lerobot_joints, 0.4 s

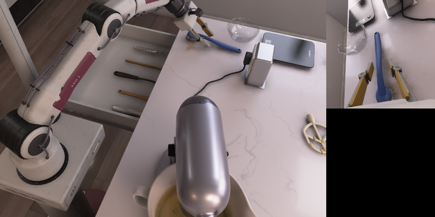R joints -72 59 50 -42 52 -79, 410 711 946, 63 21 -75, -4 -95 -29, 45. Camera 525 -329 1809, -17 58 -80, 95 31 2
{"j1.pos": -71.7, "j2.pos": 59.1, "j3.pos": 49.6, "j4.pos": -42.3, "j5.pos": 52.1, "j6.pos": -79.1, "grip.pos": 31}

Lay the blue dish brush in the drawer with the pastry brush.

{"j1.pos": -72.6, "j2.pos": 59.7, "j3.pos": 48.2, "j4.pos": -41.7, "j5.pos": 53.1, "j6.pos": -78.2, "grip.pos": 4}
